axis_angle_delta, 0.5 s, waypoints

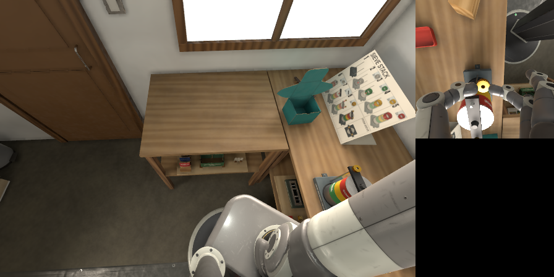R 322 -258 196, 0 1 -100, -46 89 1, 20, tips 0 -25 159, 30 95 176, 0 18 160, -30 103 173. Base. Camera -5 190 874, 41 24 -88, 51 -86 0

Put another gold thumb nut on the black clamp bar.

position: 6.4 0.9 4.0; rotation: 0.01 0.05 1.00 15.5; gripper: 0.5; thumb: 0.0 0.8 -0.4; middle: 0.0 -1.2 -0.6
base: 0.0 0.0 0.0
